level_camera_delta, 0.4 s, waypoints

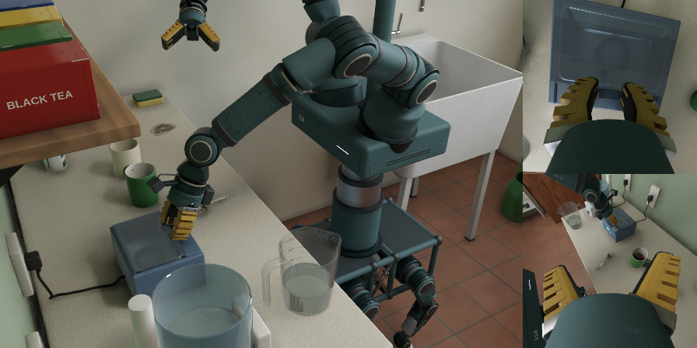R -184 468 1317, 1 49 -87, -100 -5 -4, 87. L -193 720 901, -38 90 -20, -47 0 89, 34. Camera 1687, 0 54 84, 100 1 0

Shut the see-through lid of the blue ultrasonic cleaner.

R500500500 L500505500500500499499
